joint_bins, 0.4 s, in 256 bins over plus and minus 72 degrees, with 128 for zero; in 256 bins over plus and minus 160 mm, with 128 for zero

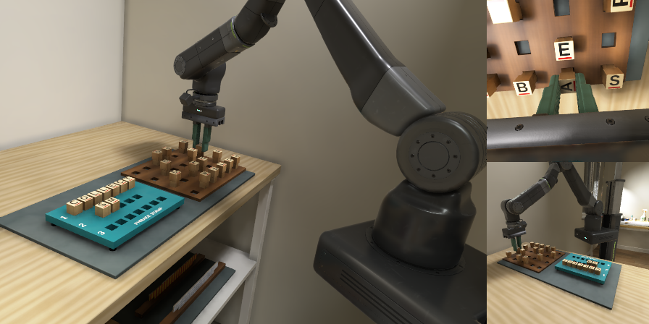R joints -16 60 62 0 58 73, 682 107 50, -1 0 -100, 84 55 -1, 19. Torso joints 470. Base. Camera -258 613 403, 77 -54 -34, -53 -84 13

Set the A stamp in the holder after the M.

127 120 129 128 135 122 0 128 128 128 128
